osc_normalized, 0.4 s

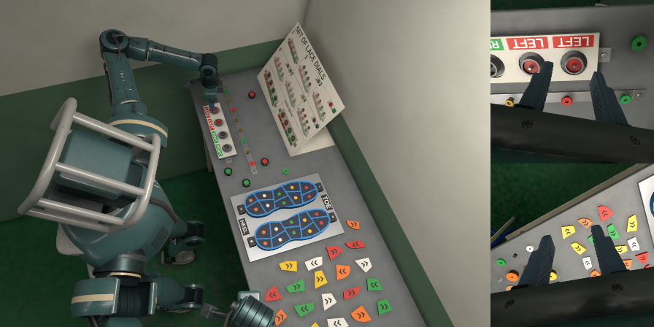R 350 -270 311, 0 0 -100, 0 100 0, 44. L 248 530 77, -1 0 -100, 0 100 0, 44. Base. Camera 317 -295 1156, 4 45 -89, 100 -4 3

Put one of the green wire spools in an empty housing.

[0.000, 0.000, 0.000, 0.000, 0.000, 0.000, 0.20, -0.191, 0.437, -0.132, -0.004, -0.001, 0.002, 0.20, 0.000, 0.000, 0.000]
